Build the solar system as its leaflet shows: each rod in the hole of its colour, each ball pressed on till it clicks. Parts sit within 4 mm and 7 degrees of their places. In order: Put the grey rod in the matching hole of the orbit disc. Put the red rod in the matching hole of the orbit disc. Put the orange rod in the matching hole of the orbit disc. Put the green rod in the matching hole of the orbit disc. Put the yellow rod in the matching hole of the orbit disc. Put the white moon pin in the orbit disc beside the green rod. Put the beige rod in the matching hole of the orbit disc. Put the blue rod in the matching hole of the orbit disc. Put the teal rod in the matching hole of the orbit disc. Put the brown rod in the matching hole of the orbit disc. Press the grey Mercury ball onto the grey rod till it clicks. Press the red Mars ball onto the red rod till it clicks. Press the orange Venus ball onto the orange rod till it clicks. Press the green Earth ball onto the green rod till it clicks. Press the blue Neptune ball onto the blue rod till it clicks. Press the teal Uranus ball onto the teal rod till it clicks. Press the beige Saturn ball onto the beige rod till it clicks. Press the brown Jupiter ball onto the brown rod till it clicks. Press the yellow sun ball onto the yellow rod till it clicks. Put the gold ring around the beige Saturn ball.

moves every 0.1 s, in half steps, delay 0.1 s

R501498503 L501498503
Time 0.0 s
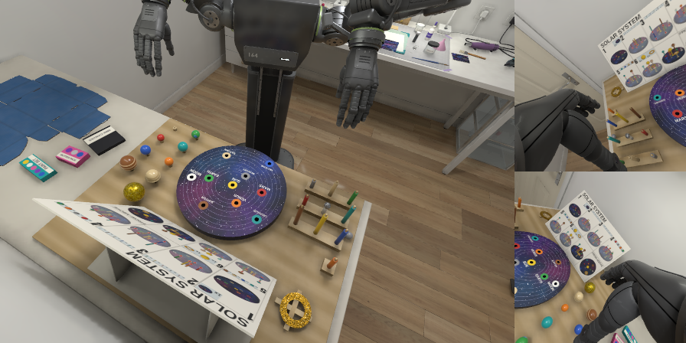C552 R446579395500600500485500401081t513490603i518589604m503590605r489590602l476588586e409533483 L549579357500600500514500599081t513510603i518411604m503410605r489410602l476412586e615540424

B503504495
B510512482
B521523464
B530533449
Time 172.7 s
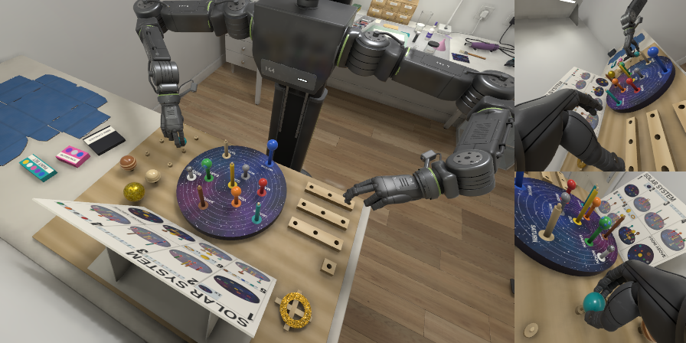C552 R446641392500600500520500402027t513519604i517558605m504558606r492534555l482533550e414588484 L568618323467595500595533499074t513504604i520418605m505417605r491466556l482467549e647581380

R532388469e491476452
R557412444500498500500
R575442422
R588468409500496500500
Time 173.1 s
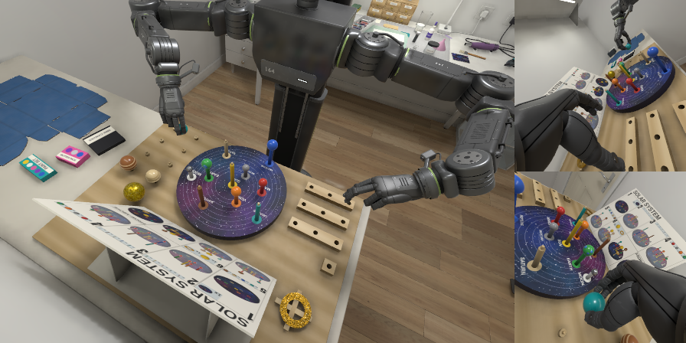C552 R452624386500600500521500402027t513519604i517558605m504558606r492534555l482533550e413584478 L568618323467595500595533500074t513504604i520418605m505417605r491466556l482467549e647581380

R593478404
R595482405
R596482403497498501500e540496359
R596482403497496501500e552488362
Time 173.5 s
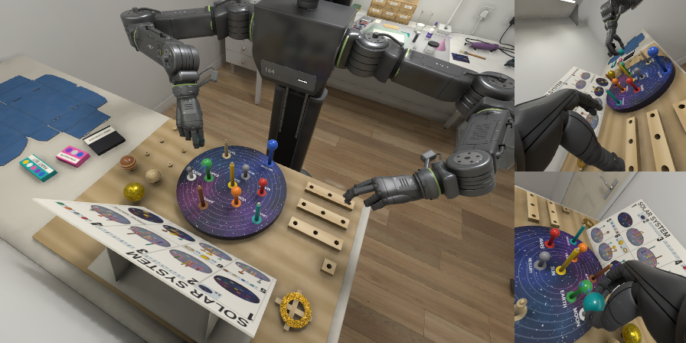C552 R468620369500600501522501403027t513519604i518558605m504558606r492534555l482533550e415585453 L568618323468595500595532500074t513504604i520418605m505417605r491466556l482467549e647581380

R596484403
R596486403498496499500
R594484402
R593482404498496499500
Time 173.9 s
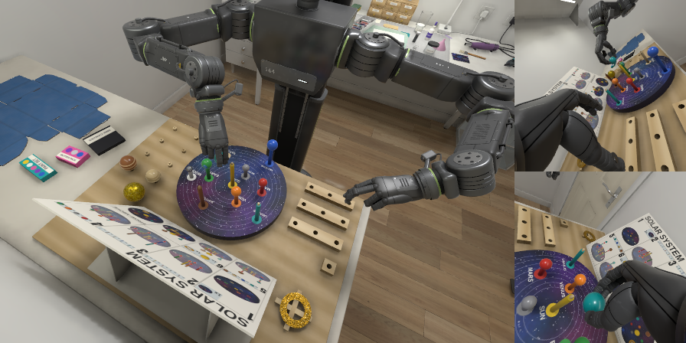C552 R485617351500600501525501403027t513519604i518558605m504558606r492534555l482533550e425583430 L568618323467595500595533500074t513504604i520418605m505417605r491466556l482467549e647581380

R593484404
R592490406e597488409
R588502410496498500500
R564524434
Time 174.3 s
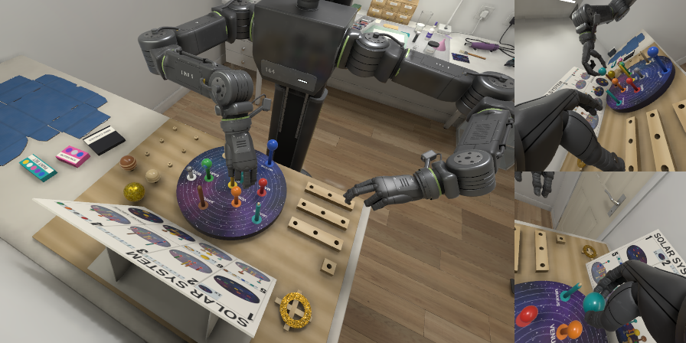C552 R501615334500600502526502404027t513519604i518558605m504558606r492534555l482533550e441581412 L568618323467595500595533500074t513504604i520418605m505417605r491466556l482467549e647581380

R536542462496498500500
R512538486
R501524498
R499508502
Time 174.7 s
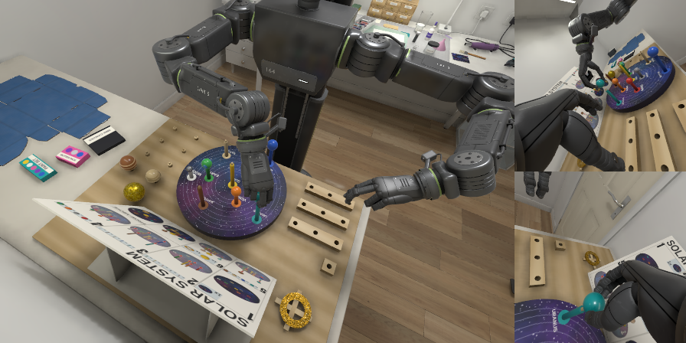C552 R508621327500600500527501404027t513519604i518558605m504558606r492534555l482533550e450583405 L568618323467595500595533500074t513504604i520418605m505417605r491466556l482467549e647581380

hold
hold
hold
hold
